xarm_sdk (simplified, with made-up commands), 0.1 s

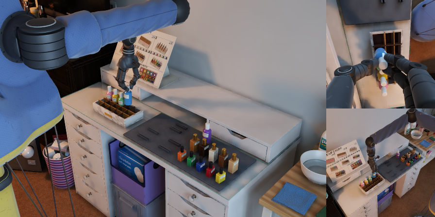R 776 31 184, -7 2 -100, -94 32 7, 8, tips 0 -15 176, 15 17 178, -15 14 177. Base. Camera -638 -1132 1136, 71 48 -51, 55 -83 -1
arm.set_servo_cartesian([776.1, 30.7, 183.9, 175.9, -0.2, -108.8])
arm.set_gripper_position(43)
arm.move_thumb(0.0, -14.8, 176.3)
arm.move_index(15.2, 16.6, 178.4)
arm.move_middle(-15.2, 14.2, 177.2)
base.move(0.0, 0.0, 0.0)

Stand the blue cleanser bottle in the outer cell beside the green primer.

arm.set_servo_cartesian([776.6, 37.1, 179.6, 176.1, 0.2, -108.8])
arm.set_gripper_position(0)
arm.move_thumb(0.0, -3.2, 171.5)
arm.move_index(15.2, 5.8, 174.5)
arm.move_middle(-15.2, 6.8, 174.5)
base.move(0.0, 0.1, 0.0)
